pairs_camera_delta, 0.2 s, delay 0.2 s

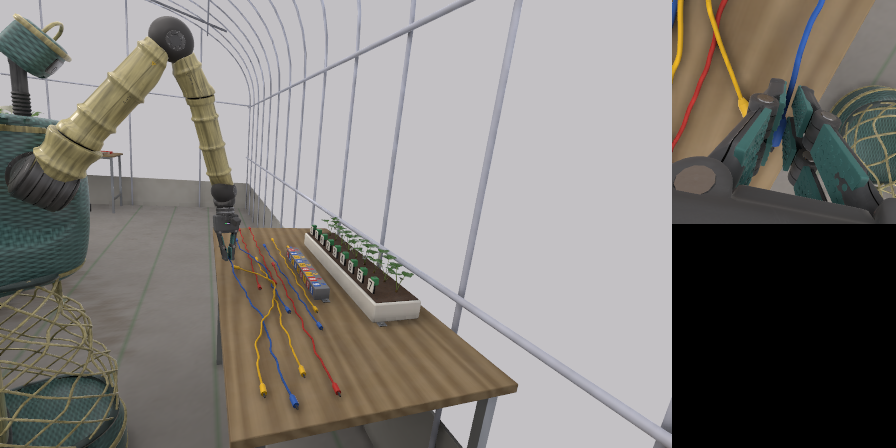R -391 112 1262, 3 100 9, -87 7 -49, 10. Base. Camera 498, 10 -97 -23

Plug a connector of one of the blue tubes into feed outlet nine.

position x=+35 y=-38 z=-22 rotation rx=-13.0 ry=-2.9 rz=-12.3 grip=-9 | base forward=+0 left=+0 turn_left=+0.0
